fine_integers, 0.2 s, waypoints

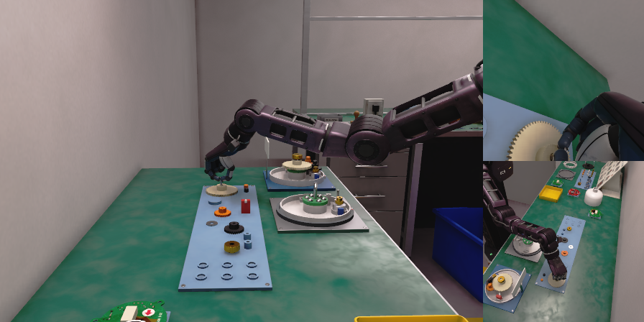R 660 -359 34, -5 -16 -99, 94 -34 0, 0, tips 14 31 90, 16 44 91, 6 37 55, -8 34 50, -18 32 46. Base. Camera 445 591 332, 16 -96 -24, -99 -16 -1
66024,-35895,3399,24813,17509,-2076,0,1439,3078,9019,1599,4429,9118,584,3664,5487,-839,3376,5022,-1763,3228,4558,0,0,0

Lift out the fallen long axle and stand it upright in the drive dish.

65995,-35636,4994,24871,17548,-2014,1,1552,3456,8895,1661,4098,8921,584,3764,5387,-839,3476,4822,-1763,3328,4458,0,40,1
